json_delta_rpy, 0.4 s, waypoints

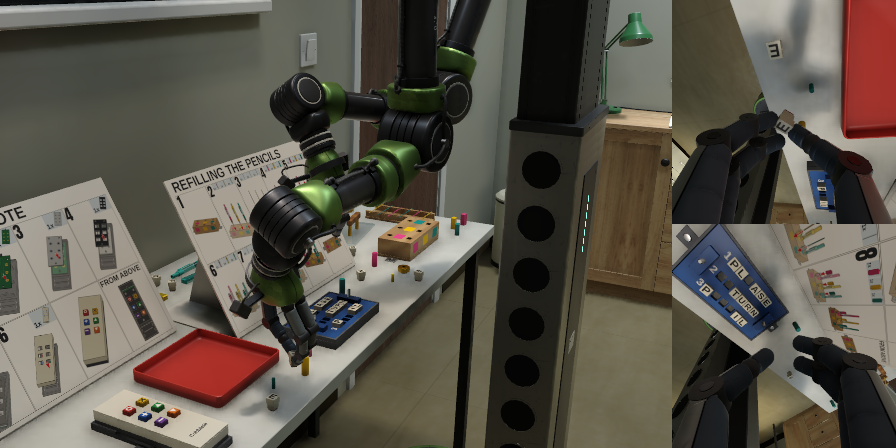R 235 194 174, 5 -29 -96, 85 -48 19, 18, tips 0 -19 146, 12 17 147, -12 16 146. L 148 465 68, -18 -19 -96, 94 -31 -12, 5, tips 0 12 145, 12 -14 147, -12 -5 145. Base. Camera -381 1338 604, 44 -84 -31, -88 -47 1

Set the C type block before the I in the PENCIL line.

{"right": {"position": {"x": 36.4, "y": -62.4, "z": 60.2}, "rotation": {"roll": 5.3, "pitch": -1.3, "yaw": -11.5}, "thumb": {"thumb_x": 0.0, "thumb_y": -0.2, "thumb_z": -0.3}, "index": {"index_x": 0.0, "index_y": 0.4, "index_z": 0.1}, "middle": {"middle_x": 0.0, "middle_y": 0.5, "middle_z": 0.2}}, "left": {"position": {"x": 8.5, "y": -60.4, "z": 13.9}, "rotation": {"roll": 1.9, "pitch": 2.9, "yaw": -35.5}, "grip": 0.00, "thumb": {"thumb_x": 0.0, "thumb_y": -4.1, "thumb_z": -1.8}, "index": {"index_x": 0.0, "index_y": 6.4, "index_z": -2.0}, "middle": {"middle_x": 0.0, "middle_y": -0.1, "middle_z": 0.0}}, "base": {"forward": 0.0, "left": -0.1, "turn_left": 0.0}}
